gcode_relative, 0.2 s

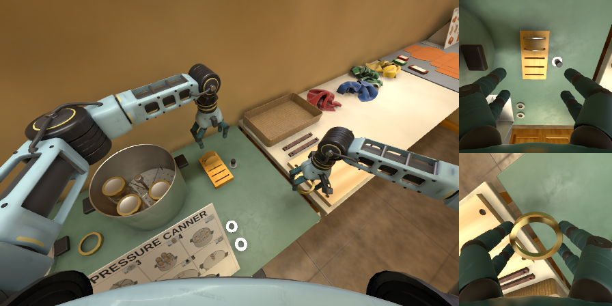R 404 -271 136, 0 0 -100, -3 100 0, 59, tips 19 -37 131, 19 39 131, -19 39 131, -19 -38 131. L 546 68 225, 1 1 -100, 53 -85 0, 79, tips 19 47 131, 19 -48 131, -19 -47 131, -19 47 131. Base. Head 0 53. Camera 128 -1 684, 60 0 -80, 0 -100 0

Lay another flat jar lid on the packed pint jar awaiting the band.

T1 G91 G1 X-0.6 Y3.7 Z4.7 A0.0 B0.0 C0.0 S44.0
T1 M100 (index) 0.0 1.0 0.0
T1 M100 (ring) 0.0 0.0 -1.0
T2 G91 G1 X0.2 Y-0.1 Z-6.6 A0.0 B0.0 C0.0 S79.1
